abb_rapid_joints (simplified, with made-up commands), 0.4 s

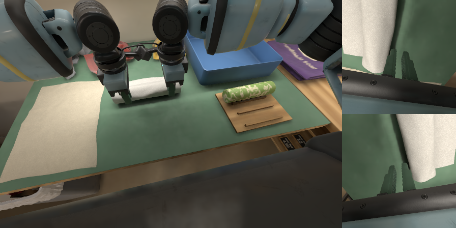R joints 133 25 -96 99 98 -87 -15, 507 -77 62, 0 0 -100, 100 -2 0, 13. L joints 129 23 -91 98 95 -91 -15, 505 68 62, 0 1 -100, -100 1 0, 12. Torso joints 302. Base. Head -12 58. Camera 213 -14 388, 52 -11 -85, -21 -98 0
T_ROB_R: MoveAbsJ [133.0,24.7,-96.0,99.0,98.1,-86.5,-15.2], v10, fine, tool0;
T_ROB_R: g_MoveTo 13.1;
T_ROB_L: MoveAbsJ [129.3,23.3,-91.2,98.4,95.2,-90.5,-15.3], v10, fine, tool0;
T_ROB_L: g_MoveTo 12.5;
Set_torso [302.2];
Set_base [0.0,0.0,0.0];
Set_head [-12.1,57.9];

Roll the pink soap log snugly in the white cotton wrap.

T_ROB_R: MoveAbsJ [132.1,23.4,-95.8,94.1,97.5,-86.8,-18.8], v60, fine, tool0;
T_ROB_L: MoveAbsJ [128.6,21.8,-91.2,93.2,94.4,-90.6,-19.2], v60, fine, tool0;
Set_base [0.0,0.2,0.0];
Set_head [-12.0,57.8];
